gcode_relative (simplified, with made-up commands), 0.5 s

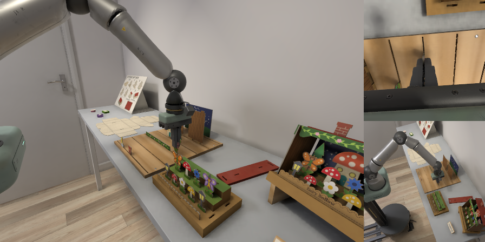R 574 -123 48, 0 0 -100, -100 0 0, 2. Base. Camera 251 -586 315, 58 76 -30, 80 -61 -1

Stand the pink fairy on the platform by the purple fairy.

G91 G1 X-3.6 Y-16.3 Z37.0 A0.0 B0.0 C0.0 S0.0
